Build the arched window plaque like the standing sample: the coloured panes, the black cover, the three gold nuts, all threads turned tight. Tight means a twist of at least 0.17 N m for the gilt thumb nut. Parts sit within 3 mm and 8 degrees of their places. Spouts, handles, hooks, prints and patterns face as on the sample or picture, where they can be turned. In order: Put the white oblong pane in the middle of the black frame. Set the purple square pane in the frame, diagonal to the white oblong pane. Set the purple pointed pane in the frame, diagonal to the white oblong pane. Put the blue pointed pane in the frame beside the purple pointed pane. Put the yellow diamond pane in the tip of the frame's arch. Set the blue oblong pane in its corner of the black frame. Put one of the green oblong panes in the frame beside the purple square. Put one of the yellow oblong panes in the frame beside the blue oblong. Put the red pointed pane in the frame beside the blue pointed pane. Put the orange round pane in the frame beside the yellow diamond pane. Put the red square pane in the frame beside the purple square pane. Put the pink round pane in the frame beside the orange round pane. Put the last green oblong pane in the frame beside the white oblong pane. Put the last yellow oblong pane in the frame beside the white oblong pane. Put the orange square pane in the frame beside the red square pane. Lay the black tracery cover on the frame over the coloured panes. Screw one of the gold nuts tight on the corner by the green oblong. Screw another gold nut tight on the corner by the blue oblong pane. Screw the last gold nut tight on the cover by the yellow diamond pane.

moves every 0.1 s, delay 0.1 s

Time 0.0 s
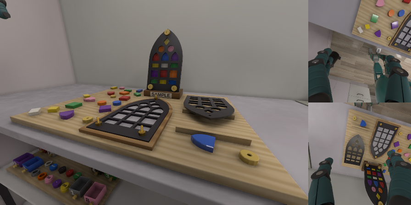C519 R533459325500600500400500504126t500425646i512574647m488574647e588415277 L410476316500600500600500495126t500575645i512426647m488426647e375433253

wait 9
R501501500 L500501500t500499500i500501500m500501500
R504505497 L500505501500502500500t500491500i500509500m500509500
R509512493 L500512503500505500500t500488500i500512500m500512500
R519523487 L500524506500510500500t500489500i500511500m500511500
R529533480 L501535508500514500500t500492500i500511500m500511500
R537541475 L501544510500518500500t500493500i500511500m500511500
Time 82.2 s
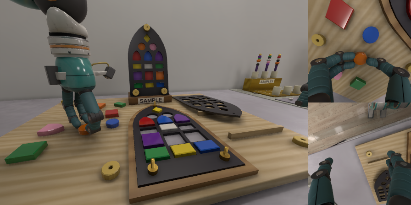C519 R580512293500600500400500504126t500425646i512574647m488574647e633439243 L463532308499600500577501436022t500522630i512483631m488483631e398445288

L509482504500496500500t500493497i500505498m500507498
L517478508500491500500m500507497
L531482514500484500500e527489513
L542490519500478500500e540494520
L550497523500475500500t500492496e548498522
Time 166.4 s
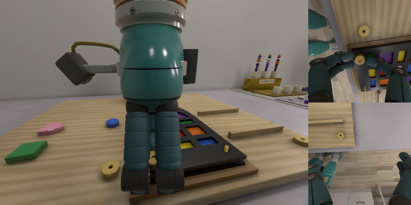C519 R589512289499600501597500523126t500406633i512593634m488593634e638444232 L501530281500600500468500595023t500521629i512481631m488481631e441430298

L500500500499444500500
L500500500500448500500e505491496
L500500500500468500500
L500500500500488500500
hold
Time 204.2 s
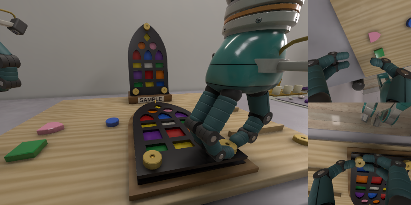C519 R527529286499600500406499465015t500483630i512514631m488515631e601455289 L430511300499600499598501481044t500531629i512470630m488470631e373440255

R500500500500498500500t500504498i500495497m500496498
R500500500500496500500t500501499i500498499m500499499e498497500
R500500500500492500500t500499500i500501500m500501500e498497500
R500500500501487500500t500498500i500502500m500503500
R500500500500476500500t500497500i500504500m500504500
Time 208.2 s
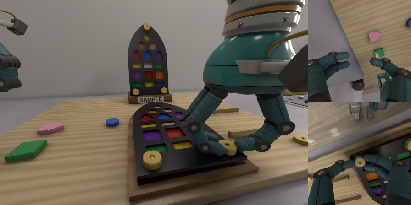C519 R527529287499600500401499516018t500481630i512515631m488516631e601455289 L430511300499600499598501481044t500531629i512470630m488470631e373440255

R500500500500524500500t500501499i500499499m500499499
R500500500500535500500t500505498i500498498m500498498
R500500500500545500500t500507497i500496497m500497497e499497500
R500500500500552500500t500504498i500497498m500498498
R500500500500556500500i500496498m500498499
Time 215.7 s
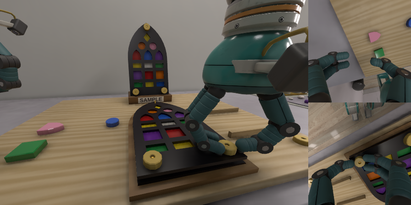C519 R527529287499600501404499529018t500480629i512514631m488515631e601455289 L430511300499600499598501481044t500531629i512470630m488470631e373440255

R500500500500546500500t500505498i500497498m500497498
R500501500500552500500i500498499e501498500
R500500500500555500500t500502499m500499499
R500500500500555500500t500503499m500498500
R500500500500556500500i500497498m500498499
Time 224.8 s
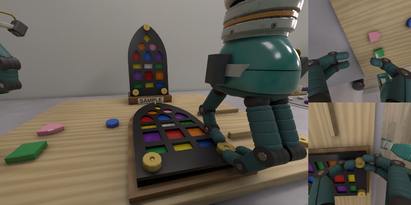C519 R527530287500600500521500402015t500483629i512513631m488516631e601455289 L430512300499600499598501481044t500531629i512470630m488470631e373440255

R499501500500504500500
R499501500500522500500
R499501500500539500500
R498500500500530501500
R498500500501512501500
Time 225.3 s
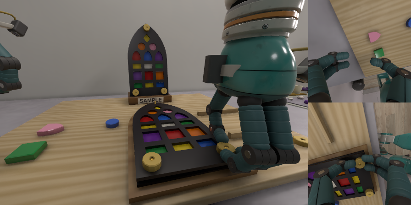C519 R528530286500600500486500401014t500483629i512512631m488517631e601456289 L430512300499600499598501481044t500531629i512470630m488470631e373440255

R498500500501503500500
hold
Rt500514492i500491494m500485492
Rt500505497i500497498m500494497
Rt500499500i500501500m500501500
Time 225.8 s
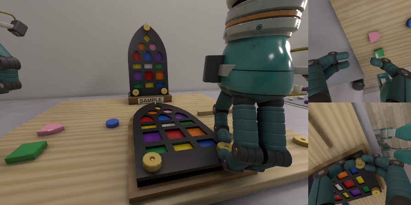C519 R528530286500600500482500402014t500483629i512512631m488517631e601456289 L430512300499600499598501481044t500531629i512470630m488470631e373440255

Rt500498500i500502500m500502500
Rt500496500i500504500m500504500
Rt500496500i500505500m500505500
Rt500495501i500509500m500503500
Rt500498500i500507500m500501500
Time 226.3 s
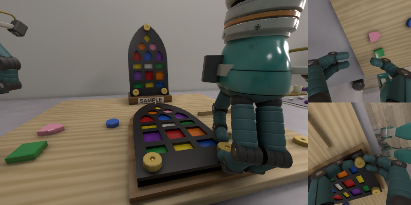C519 R527530286499600501481500402026t500477630i512519631m488522631e601456289 L430512300499600499598501481044t500531629i512470630m488470631e373440255

Ri500504500
hold
Rm500499499
R500499501
R500498501
R500495500i500499500
R500492500
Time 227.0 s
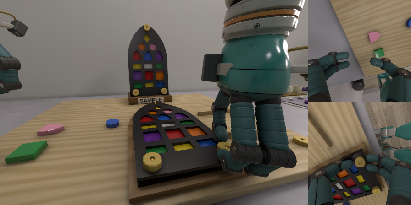C519 R527529287499600501481500402027t500477629i512521631m488521630e601455289 L430512300499600499598501481044t500531629i512470630m488470631e373440255

R502488500500497500500
R506485501500492500500
R514488504499482500500
R521495506499471500500e521495485
R528499508500462500500e527497480
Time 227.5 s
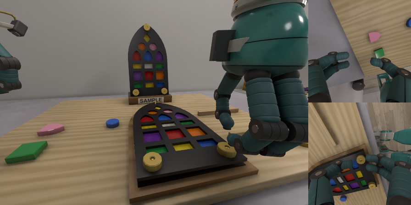C519 R533523288499600500508500400026t500477629i512521631m488521630e607452285 L430512300499600499598501481044t500531629i512470630m488470631e373440255

R533500508500456500500e529499476
R535500509500453500500e528501474
R535500509500452500500e526499473
R535500509500451500500e523499473
R535501509500451500500e521499474
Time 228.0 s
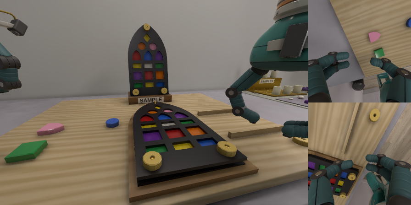C519 R551523293499600500581501441026t500477629i512521631m488521630e622451270 L430512300499600499598501481044t500531629i512470630m488470631e373440255

R534504509500452500500e519501475
R533508509501453500500e515501477
R530513509501458500500
R525517507500465499500
R517515504500476499500
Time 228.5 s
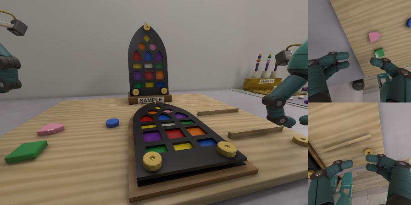C519 R568529298500600500599500516026t500477629i512521631m488521630e630452259 L430512300499600499598501481044t500531629i512470630m488470631e373440255

R509510502500487500500
R503505501
hold
hold
R500500500
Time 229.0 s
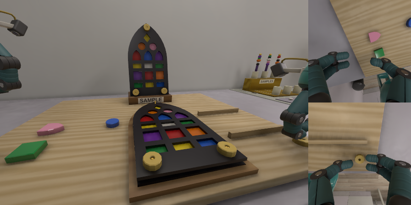C519 R570531299500600500596500528026t500477629i512521631m488521630e631454258 L430512300499600499598501481044t500531629i512470630m488470631e373440255

hold
R500504500501499500500
R499507500
R499508500
R500507500
hold
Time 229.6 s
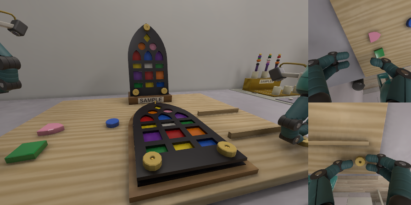C519 R570535299500600501596500528026t500477629i512521631m488521630e631455259 L430512300499600499598501481044t500531629i512470630m488470631e373440255

hold
hold
Rt500505500i500495500m500495500
hold
Ri500495499m500495500
Rt500503500i500495500m500495500
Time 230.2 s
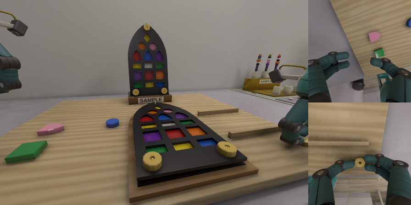C519 R570535299500600501596500528017t500482629i512516631m488516630e631455259 L430512300499600499598501481044t500531629i512470630m488470631e373440255

Rt500503500i500495500m500495500
Rt500498500i500495500m500500501
Rt500500499i500499499m500499499
Rt500503498i500498498m500497498
Rt500505498
Rm500498499
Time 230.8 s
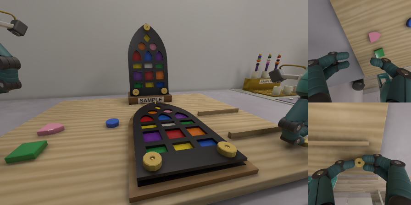C519 R570535299500600501596500528015t500482629i512514631m488514630e631455259 L430512300499600499598501481044t500531629i512470630m488470631e373440255

hold
R500498500m500497498
R500495500t500504498i500496498m500495498
R500490500
R495484503500496500500
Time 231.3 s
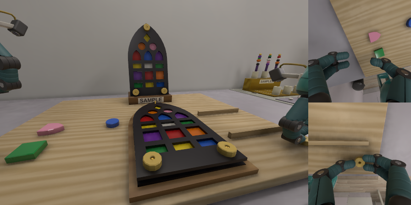C519 R570532299500600501596500528015t500482629i512514631m488515631e631454258 L430512300499600499598501481044t500531629i512470630m488470631e373440255

R487477508500490500500
R476477516500480500500t500505498i500495498
R463484524499469500500e476500537
R453492530499461500500e465504547
R448497533500457500500e458506548
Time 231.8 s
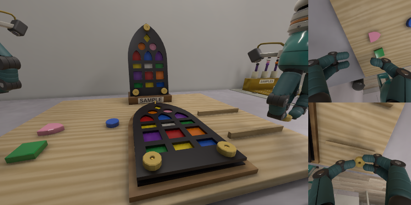C519 R554523309499600500574500567015t500483629i512514631m488515631e620453273 L430511300499600499598501481044t500531629i512470630m488470631e373440255

R446500534500455500500i500495497m500494497e453506545
R446500534500454500500t500506497i500494497
R446501534501454500500
R446501534501454501500
R447500534501455501500
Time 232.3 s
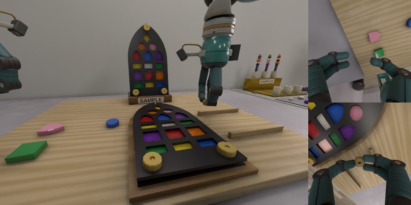C519 R525523326500600500498500600015t500483629i512514631m488515631e592458294 L430512300499600499598501481044t500531629i512470630m488470631e373440255

R448500533501455500500
R452500530501460500500
R462501524501468500500
R475503516501477501500
R487506509500488501500
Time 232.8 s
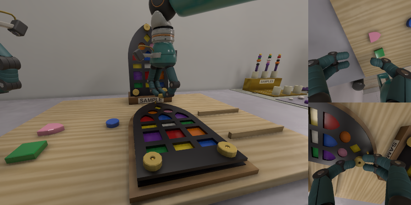C519 R502524340500600500437500578015t500483629i512514631m488515631e566462300 L430512300499600499598501481044t500531629i512470630m488470631e373440255

R496508504500496500500
R499507501501499500500
R500504500
R501502500
hold
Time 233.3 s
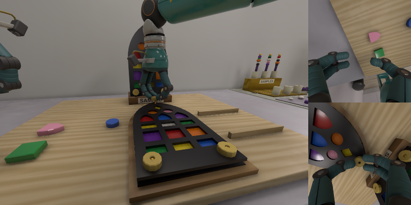C519 R500527341499600500434499575015t500483629i512514631m488515631e564464301 L430512300499600499598501481044t500531629i512470630m488470631e373440255

hold
hold
R500501500500494500500
R500502500500489500500
R500503500500488500500
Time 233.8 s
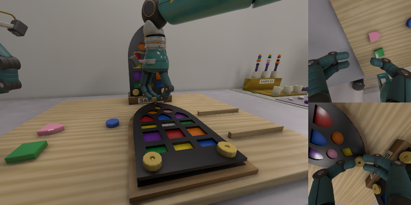C519 R501527341499600500428499570015t500483629i512514631m488515631e564464301 L430512300499600499598501481044t500531629i512470630m488470631e373440255

R500503500500491500500
R500503500499495500500
R500503500
R500503500
R500503500
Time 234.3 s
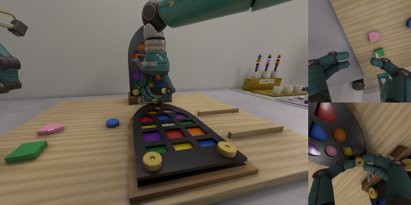C519 R501529341499600500422500563015t500483629i512514631m488514631e564465301 L430512300499600499598501481044t500531629i512470630m488470631e373440255

R500503500
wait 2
R500503500500523500500
R500503500500546500500
R500503500500556500500e498496501
R500503500500557499500
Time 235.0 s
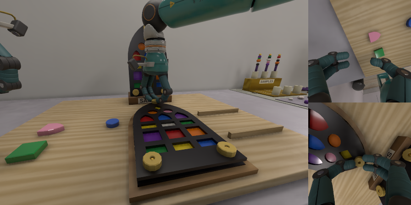C519 R501529341499600500456500590015t500482629i512514631m488514631e564464301 L430512300499600499598501481044t500531629i512470630m488470631e373440255

R500502500500557499500
R500502500500557500500t500506498i500493496
R500502500500557500500
R500502500500556500500
R500502500500557500500
